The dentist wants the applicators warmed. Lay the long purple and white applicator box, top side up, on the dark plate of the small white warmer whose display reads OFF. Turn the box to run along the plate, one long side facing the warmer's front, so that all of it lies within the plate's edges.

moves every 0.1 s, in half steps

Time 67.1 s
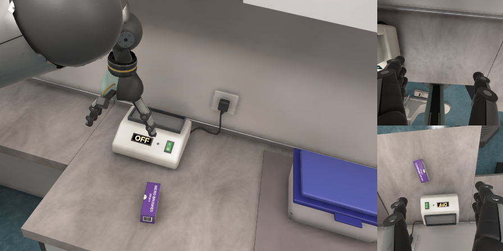C540 R479627395500600500403500526126t500425645i523574647m500574647r477574647e476531324 L380642483500600500597500475126t500576645i523426647m500426647r477426647e329614415

R496498498 L496498498
R505504493503506499500
R519516486505514498500
R531526478510526496500e513530469
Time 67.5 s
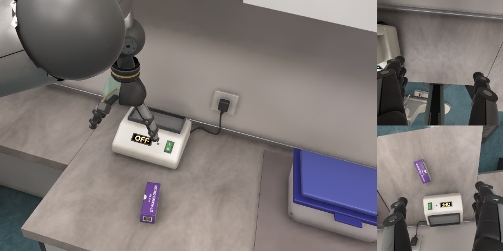C540 R482630394501600503405500533126t500425645i523574647m500574647r477574647e478534322 L380642484500600500597500475126t500576645i523426647m500426647r477426647e329613415

R536532476514540493500e511530457
R534536475516548492500e513540453
R529536477517550490500
R525540482516552487500
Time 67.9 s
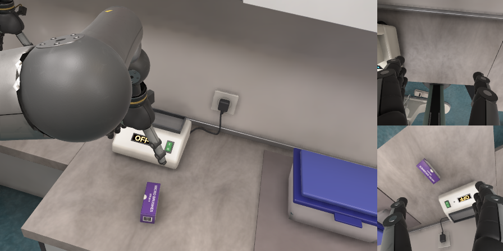C540 R490639390510599513424499564126t500425645i523574647m500574647r477574647e480543311 L380642483500600500597500475126t500576645i523426647m500426647r477426647e329613415

R522542483512550486500
R520544484511550483500
R517546485511550483500
R512546488509546484500
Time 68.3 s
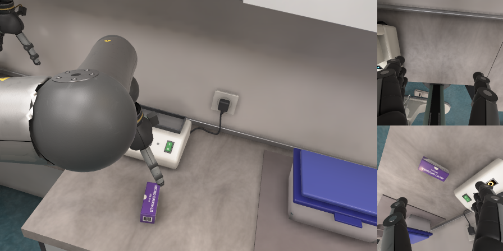C540 R495649387527595514453500588126t500425645i523574647m500574647r477574647e482551308 L380642484500600500597500475126t500576645i523426647m500426647r477426647e329613415

R509538493506540485500
R508536492505536487500e509528534
R506532492504534486500e502482551
R502530496504532486500e496456576
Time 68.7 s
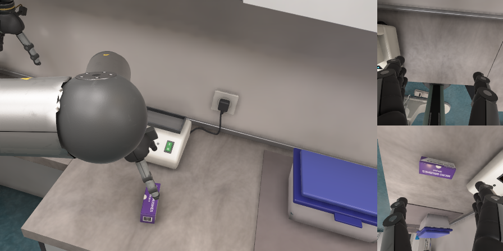C540 R498657386540591508479500598126t500425645i523574647m500574647r477574647e484555316 L380642483500600500597500475126t500576645i523426647m500426647r477426647e329613415

R498530499503532488500e490454596
R501536498501532487500e487466603 L496498498
R503544497501532487500e485486602
R500548496501526492500
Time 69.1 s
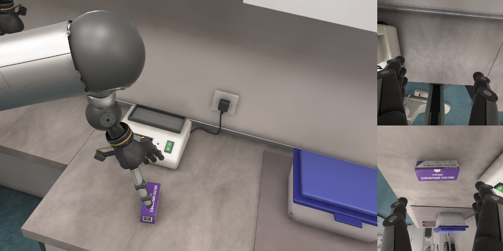C540 R499666385549587498503500600126t500425645i523574647m500574647r477574647e482548337 L380642484500600500597500475126t500576645i523426647m500426647r477426647e329613415

R500542496502514496500
R499526497501504498500
R498508495
hold
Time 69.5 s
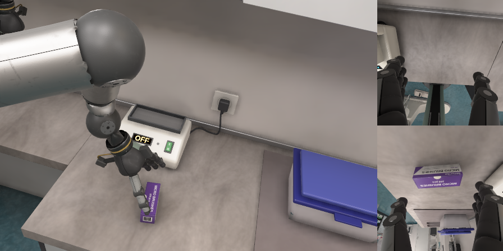C540 R499671385550587496507500600126t500425645i523574647m500574647r477574647e481551344 L380642483500600500597500475126t500576645i523426647m500426647r477426647e329614415

hold
R498498499
R498506499
R499520497
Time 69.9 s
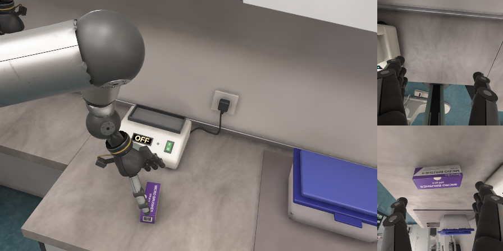C540 R499672385550587496507500600126t500425645i523574647m500574647r477574647e481551344 L380642483500600500597500475126t500576645i523426647m500426647r477426647e329613415

R502534496
R501542498
R499542497t500502500i500499500m500499500r500499500
R497536497t500504502i500498501m500498501r500498501
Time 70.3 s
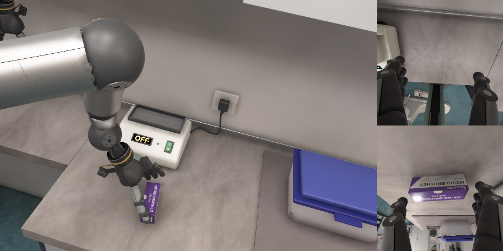C540 R500682384550586496507500600126t500426645i523573647m500573647r477573647e480556349 L380642483500600500597500475126t500576645i523426647m500426647r477426647e329613415

R496526498502500501500t500501500i500499500m500499500r500499500
R498516499t500501500e496506516
R498508499t500504501i500498500m500498500r500498500e493504521
R498502499t500499499i500500499m500500499r500500499
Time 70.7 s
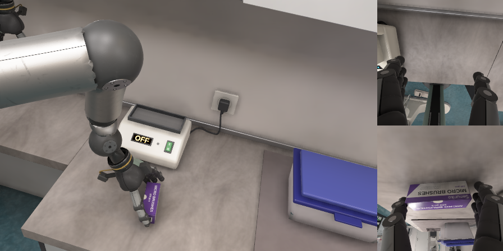C540 R500685385550587497507500600125t500428646i523571647m500571647r477571647e480558353 L380642483500600500597500475126t500576645i523426647m500426647r477426647e329613415

Rt500501500i500499500m500499500r500499500
Rt500504501i500498501m500498501r500498501
Rt500501499i500497500m500497500r500497500
Rt500503499i500496500m500496500r500496500
Rt500502499i500497499m500497499r500497499
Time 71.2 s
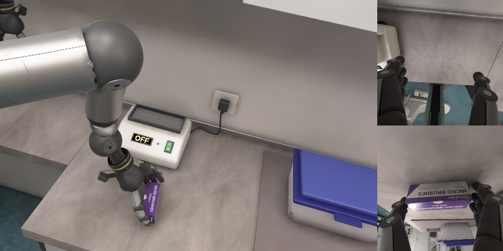C540 R500686385550587497507500600118t500432645i523567647m500567647r477567647e480558353 L380642483500600500597500475126t500576645i523426647m500426647r477426647e329613415

Rt500503499i500497499m500497499r500497499
Rt500503500i500496500m500496500r500496500
Rt500503500i500495500m500495500r500495500
Rt500503500i500495500m500495500r500495500
Rt500503500i500495500m500495500r500495500
Rt500500499i500495500m500495500r500495500
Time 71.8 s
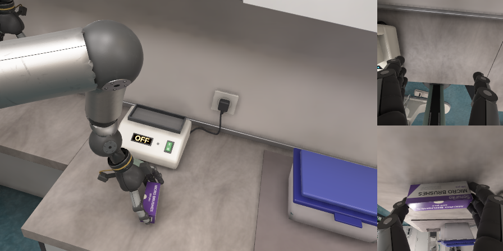C540 R500686385550587497507500600108t500435645i523560647m500560647r477560647e480558352 L380642483500600500597500475126t500576645i523426647m500426647r477426647e329613415

Rt500501500i500499500m500499500r500499500
Rt500505501
Rt500510503i500498501m500498501r500498501
Rt500511503i500497501m500497501r500497501
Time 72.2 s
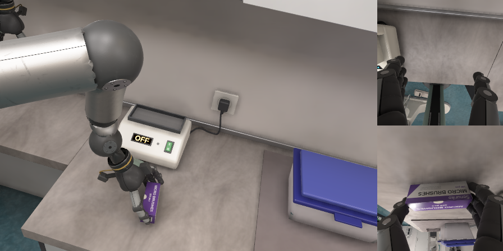C540 R500686385550587497507500600107t500435645i523560647m500560647r477560647e480558352 L380642483500600500597500475126t500576645i523426647m500426647r477426647e329613415

Rt500510502i500493501m500493501r500494501
Rr500493501
hold
Rt500509501
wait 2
R495496496
hold
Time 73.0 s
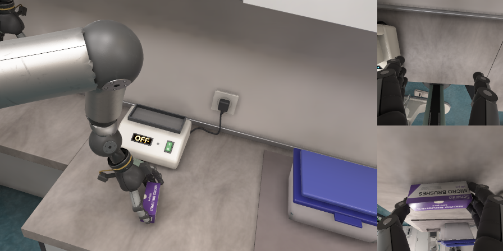C540 R499685384550587497507500600105t500437645i523559647m500559647r477559647e480558352 L380642483500600500597500475126t500576645i523426647m500426647r477426647e329613415

hold
hold
R498476499
R498452504500498500500
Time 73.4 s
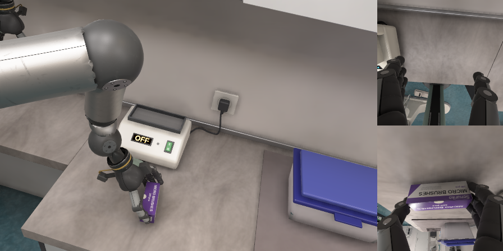C540 R499684384550587497507500600105t500437645i523559647m500559647r477559647e480556351 L380642483500600500597500475126t500576645i523426647m500426647r477426647e329613415

R496428514500486500500
R498414525500472500500
R499416539498460499500
R498428551498452499500
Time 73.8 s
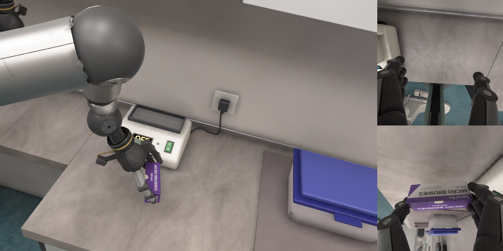C540 R499667391549587506488500599105t500437645i523559647m500559647r477559647e481547340 L380642483500600500597500475126t500576645i523426647m500426647r477426647e329613415

R498438566501450498500
R498450573501450498500
R497458579500448500500
R498466582500448500500e494486510
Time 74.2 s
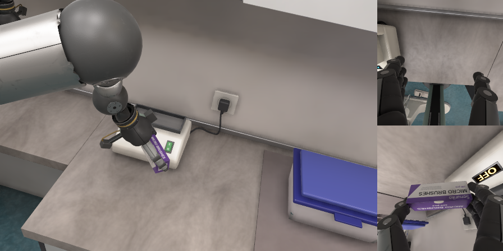C540 R499657407543587524451500587105t500437645i523559647m500559647r477559647e480543335 L380642483500600500597500475126t500576645i523426647m500426647r477426647e329613415

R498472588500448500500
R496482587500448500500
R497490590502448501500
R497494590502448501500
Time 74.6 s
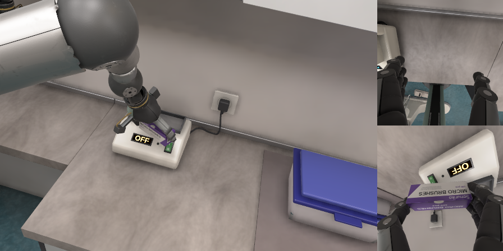C540 R499653427531587539422500562105t500437645i523559647m500559647r477559647e479541340 L380642483500600500597500475126t500576645i523426647m500426647r477426647e329613415

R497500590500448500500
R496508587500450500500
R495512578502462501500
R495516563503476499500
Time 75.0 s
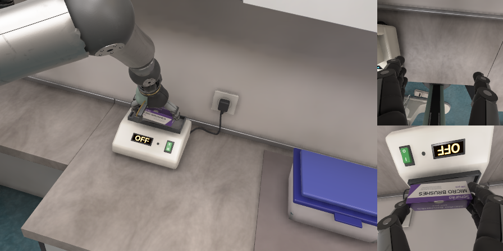C540 R499655447515587547405500531105t500437645i523559647m500560647r477558647e476544353 L380642484500600500597500475126t500576645i523426647m500426647r477426647e329613415

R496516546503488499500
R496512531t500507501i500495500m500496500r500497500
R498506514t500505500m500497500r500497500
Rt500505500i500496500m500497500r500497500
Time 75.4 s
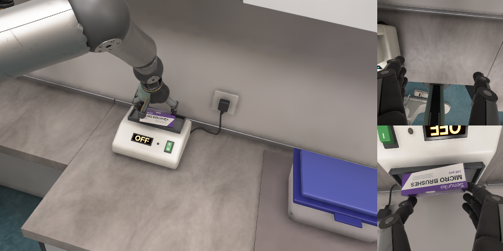C540 R499658455513587548403500526090t500445646i523554647m500552647r477552648e474547361 L380642483500600500597500475126t500576645i523426647m500426647r477426647e329613415

Rt500506500i500495500m500496500r500496500
Rt500507500i500493500m500496500r500496500
Rt500505500i500495500
R496494498t500501500i500498500m500501500r500501500
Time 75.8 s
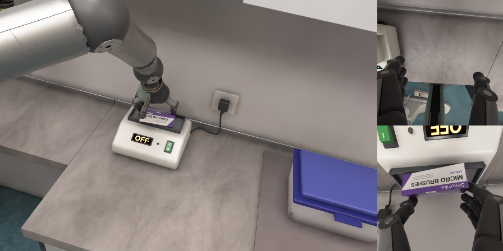C540 R499658454513587548403500526085t500446646i523554647m500549647r477548648e474547361 L380642483500600500597500475126t500576645i523426647m500426647r477426647e329613415

R497490497499500502500t500499500i500501500m500503500r500503500
R498486495497498503500t500499500m500504500r500504500
R499486493492494503500t500498500i500501500
R499488493488492504500t500498500i500502500m500503500r500503500
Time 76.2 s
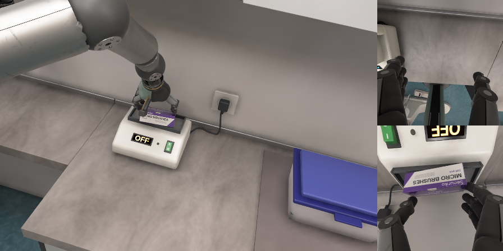C540 R499656454511588546403499524090t500445646i523555647m500552647r477552648e473546361 L380642483500600500597500475126t500576645i523426647m500426647r477426647e329613415

R499490491485490505500t500494500i500505500m500507500r500507500
R500492489482488506500t500491499i500509500m500511499r500511499
R501496487480488507500t500488499i500511500m500513499r500513499
R501498487480488507500t500490500i500512500m500513499r500513499
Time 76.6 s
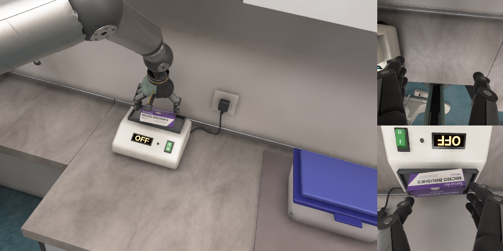C540 R499655452503594534401497516108t500437646i523563647m500562647r477562647e470545366 L380642483500600500597500475126t500576645i523426647m500426647r477426647e329613415

R498500490482488506500t500488500i500511500m500512500r500510500
R497502492488490504500r500508500
R499504493490494502500t500494499m500503500r500504500
hold
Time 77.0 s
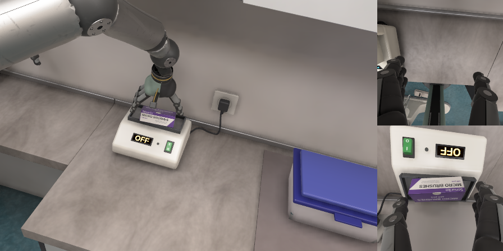C540 R500656450497597524401495509126t500425646i523575647m500574647r477574647e467546371 L380642483500600500597500475126t500576645i523426647m500426647r477426647e329613415

hold
R497498497500500500500
hold
R499498497
R501506498503504499500
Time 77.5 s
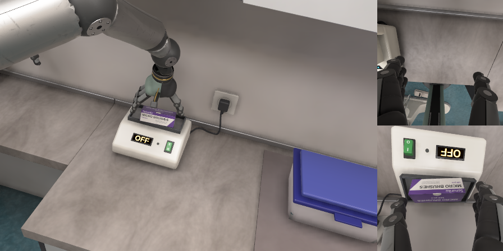C540 R500656450497597523400495509126t500424645i523575647m500574647r477574647e467547372 L380642483500600500597500475126t500576645i523426647m500426647r477426647e329613415

R501516498504506500500t500502500i500498500m500498500r500498500
R501518498504504502500t500502501m500499500r500499500
R501516498502504501500t500506502i500497501m500497501r500497501
R498512499t500502500i500498500m500499500r500498500
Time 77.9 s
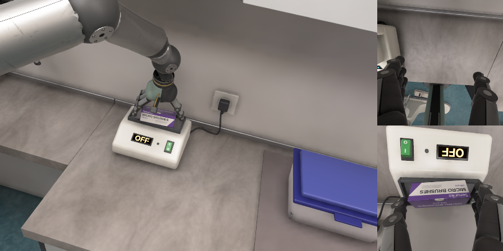C540 R501661450498597526401494512126t500426646i523572647m500572647r477573647e468550371 L380642483500600500597500475126t500576645i523426647m500426647r477426647e329613415

R496508498t500502500i500499500r500499500
Rt500504502i500498501m500497501r500498501
Rt500498499i500502499m500501499r500501499
Rt500501500i500499500m500499500r500499500
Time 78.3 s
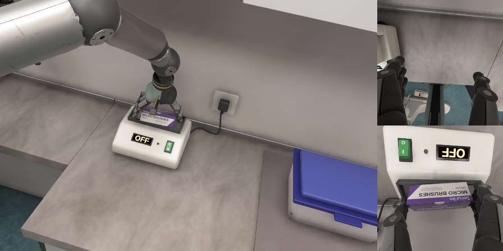C540 R500662450498597526401494513124t500429646i523571647m500570647r477571647e468551371 L380642483500600500597500475126t500576645i523426647m500426647r477426647e329613415

Rt500497498i500501499m500500499r500501499
Rt500502499i500497500m500497500r500497500
Rt500503499i500497499m500496500r500496500
Ri500496500m500495500r500496500
Rt500503500i500497500m500496500r500496500
Rt500503500i500496500m500496500r500496500
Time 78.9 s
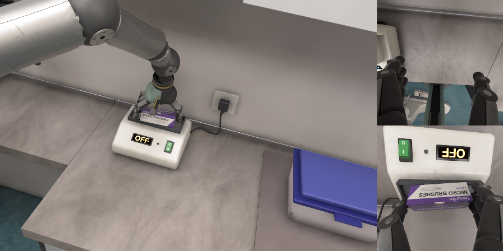C540 R500662450498597526401494513113t500433645i523565647m500563647r477564647e468551371 L380642483500600500597500475126t500576645i523426647m500426647r477426647e329613415

Rt500503500m500496500
Rt500503500i500496500m500496500r500497500
Rt500503500i500496500m500496500r500497500
Rt500500499m500501500
Rt500498500i500496500r500497500
Ri500501500r500497500
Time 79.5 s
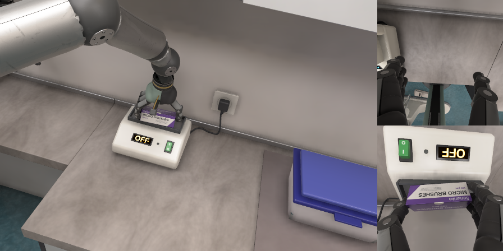C540 R500662450498597526401494513111t500433645i523560647m500562647r477560647e468551371 L380642483500600500597500475126t500576645i523426647m500426647r477426647e329613415

Rr500497499
Rt500502501i500501500r500502500
Rt500507501i500498500m500499500r500501500
Rt500511501i500496500m500497500r500498500
Rt500512502i500495501m500495501r500495501
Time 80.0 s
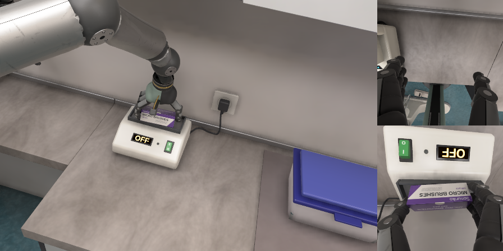C540 R500662450498597526401494513108t500436645i523560647m500561647r477560647e468551371 L380642483500600500597500475126t500576645i523426647m500426647r477426647e329613415

Rt500509501i500494501r500494501
Rm500495501r500493501
Rt500508501
hold
Rr500494501
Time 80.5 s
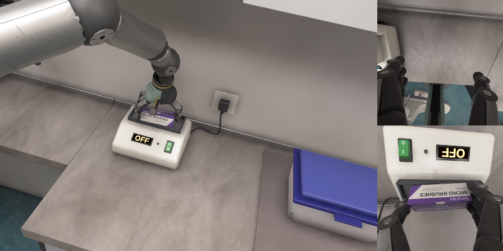C540 R500662450498597526401494513105t500438645i523559647m500561647r477560647e468551371 L380642483500600500597500475126t500576645i523426647m500426647r477426647e329613415

R496496498503500499500
R496492498505502498500
R498486499508504497500e502494494
R497486503516506494500e509492484
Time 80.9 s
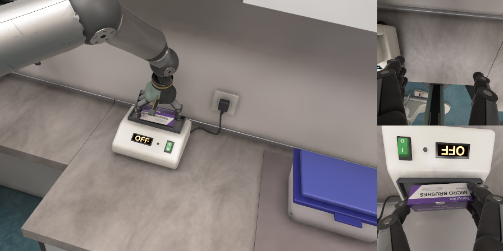C540 R501661450500595530401495514105t500438645i523559647m500561647r477560647e469549370 L380642483500600500597500475126t500576645i523426647m500426647r477426647e329614415

R494488504521508491500e515494474
R493492506523508492500
R494496508523508492500
R494498508520508493500
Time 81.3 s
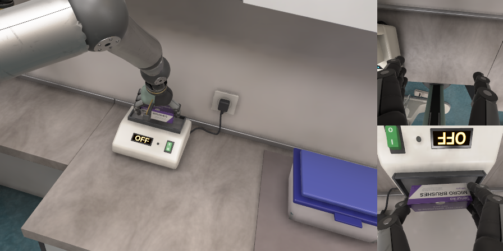C540 R500660453508589546402498520105t500438645i523559647m500561647r477560647e473548362 L380642483500600500597500475126t500576645i523426647m500426647r477426647e329614415

R494498508515506495500
hold
hold
hold
hold
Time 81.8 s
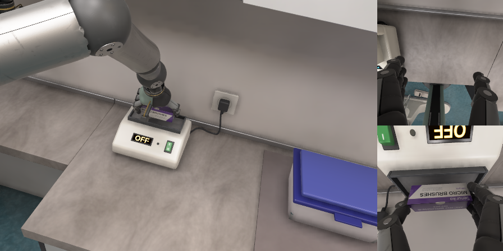C540 R499660454510586549402499522105t500438645i523559647m500561647r477560647e474548360 L380642483500600500597500475126t500576645i523426647m500426647r477426647e329613415

R498500499
R497506501
R496508500
R496508498500502500500
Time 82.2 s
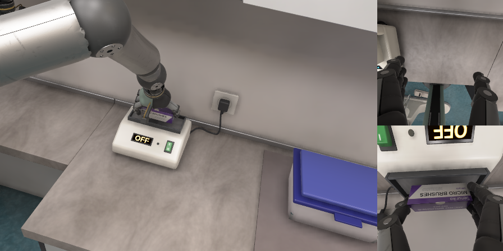C540 R499662454510586549403499522105t500438645i523559647m500561647r477560647e474549361 L380642483500600500597500475126t500576645i523426647m500426647r477426647e329614415

R497506497
R497506497
R496506498
R496504498
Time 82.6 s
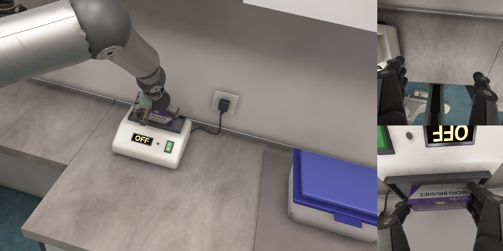C540 R499664454510586549403499523105t500438645i523559647m500561647r477560647e474551362 L380642483500600500597500475126t500576645i523426647m500426647r477426647e329614415

R496502498
R498502499
R499504497
R496496498
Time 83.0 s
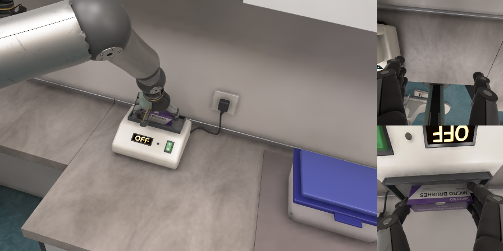C540 R499664454510586549403499523105t500438645i523559647m500561647r477560647e474551362 L380642483500600500597500475126t500576645i523426647m500426647r477426647e329613415

hold
R498498499
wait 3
Rt500506501i500497500m500497500r500496501
Rt500502500i500499500m500499500r500499500
Rt500499500i500501500m500501500r500501500
hold
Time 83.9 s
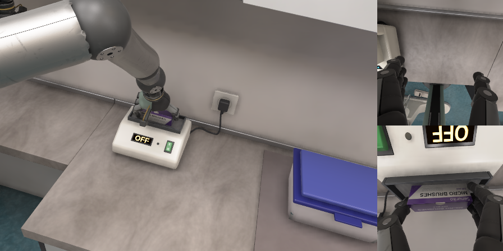C540 R499664454510586549403499523108t500436645i523560647m500562647r477561647e474551362 L380642483500600500597500475126t500576645i523426647m500426647r477426647e329613415

Rt500499500i500501500m500501500r500501500
Rt500499500i500501500m500501500r500501500
Rt500497500i500503500m500503500r500503500
Rt500495500i500504500m500504500r500504500
Rt500497500i500504500m500503500
Ri500503500m500501500r500502500
Ri500502500r500501500
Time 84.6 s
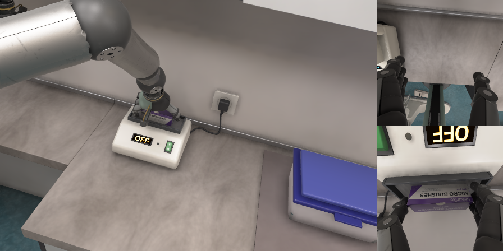C540 R499664454510586549403499523117t500432645i523566647m500566647r477566647e474551362 L380642483500600500597500475126t500576645i523426647m500426647r477426647e329614415

hold
R498494499t500499500i500501500m500501500r500501500
R499484497t500496500i500505500m500504500r500505500
R497470497t500493500i500508500m500507500r500508500
R497454492m500506500
